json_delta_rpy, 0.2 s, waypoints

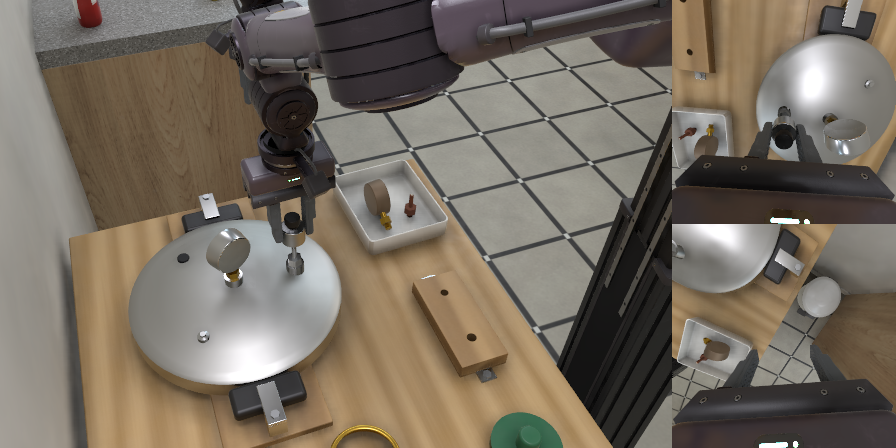R 471 -273 172, 0 1 -100, 76 -65 -1, 73. L 445 -20 138, 0 0 -100, 96 29 0, 33. Base. Camera 437 628 779, -6 -71 -70, -100 8 0

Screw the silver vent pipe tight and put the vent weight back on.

{"right": {"position": {"x": -0.1, "y": -0.5, "z": -0.6}, "rotation": {"roll": 0.0, "pitch": 0.2, "yaw": -0.7}, "grip": 0.82}, "left": {"position": {"x": 0.5, "y": -0.4, "z": -22.6}, "rotation": {"roll": -0.2, "pitch": 0.0, "yaw": 0.0}, "grip": 0.00}, "base": {"forward": 0.2, "left": 0.0, "turn_left": 0.0}}
